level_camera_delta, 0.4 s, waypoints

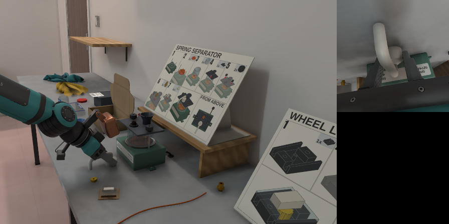R -168 442 791, 58 73 36, -53 0 85, 36. Camera 463, 2 32 95, 100 -5 0

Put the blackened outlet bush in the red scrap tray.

R501501501500500500514
